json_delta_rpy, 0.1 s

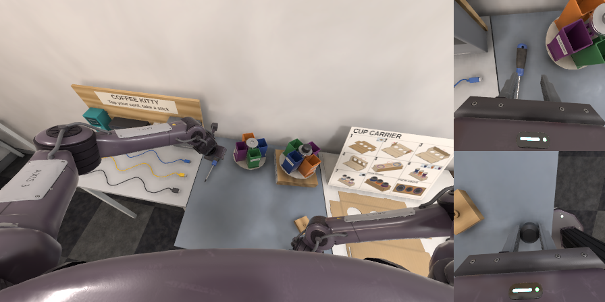R 168 -278 19, -2 -20 -98, -100 9 0, 34. L 577 41 134, 39 -16 -91, -37 -93 1, 44. Base. Camera 128 -2 792, 58 -1 -82, -1 -100 0

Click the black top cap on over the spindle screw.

{"right": {"position": {"x": 1.1, "y": 0.3, "z": 7.1}, "grip": 0.20}}
